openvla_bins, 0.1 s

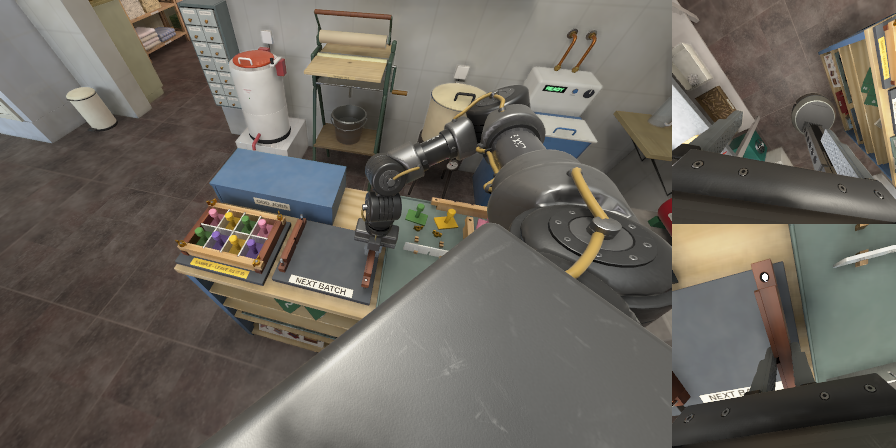R 108 82 758, 0 60 80, 97 21 -15, 20. L -603 201 159, 0 61 80, 81 -47 36, 110. Base. Head -36 53. Camera 1607, 0 -61 -80

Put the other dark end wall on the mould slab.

128 128 128 128 128 128 0 128 128 128 128 128 128 255 128 128 128 128 128
